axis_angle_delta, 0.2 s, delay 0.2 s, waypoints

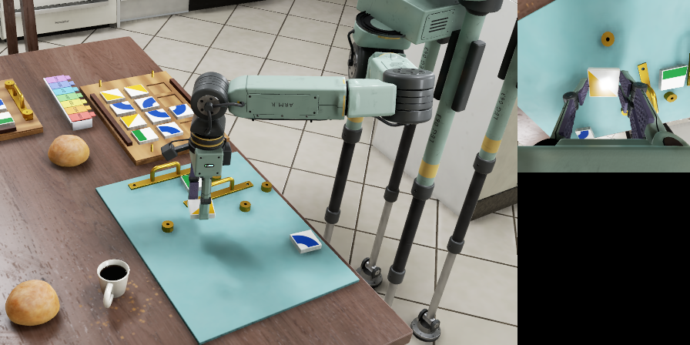R 738 88 81, 1 1 -100, -39 -92 -1, 49. Base. Camera 1369 1023 986, -51 -63 -59, -82 57 11

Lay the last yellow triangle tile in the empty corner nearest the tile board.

position: -7.2 -13.1 0.0; rotation: -0.04 0.01 1.00 8.3; gripper: 4.3
base: -0.1 0.0 0.0
